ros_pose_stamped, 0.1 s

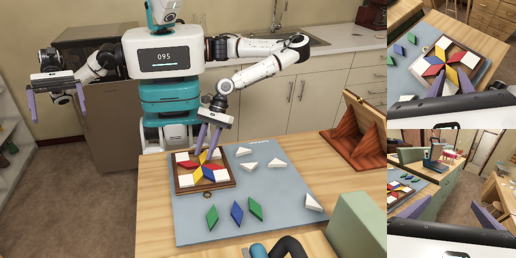R 433 -322 269, 84 31 -44, 40 -91 11, 128. L 420 124 49, 45 -36 -82, -62 -78 0, 40. Base. Camera 1144 90 669, -82 1 -57, 5 100 -6
right_pose: {position: {x: 0.4328, y: -0.3218, z: 0.2694}, orientation: {x: -0.824, y: -0.200, z: -0.526, w: 0.062}}
right_gripper: {position: 0.1280}
left_pose: {position: {x: 0.4200, y: 0.1245, z: 0.0494}, orientation: {x: 0.900, y: -0.314, z: 0.286, w: 0.100}}
left_gripper: {position: 0.0397}
base: {forward: 0.0000, left: 0.0000, turn_left: 0.000}

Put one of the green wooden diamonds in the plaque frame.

left_pose: {position: {x: 0.4200, y: 0.1245, z: 0.0584}, orientation: {x: 0.900, y: -0.314, z: 0.285, w: 0.100}}
base: {forward: -0.0002, left: 0.0000, turn_left: 0.000}
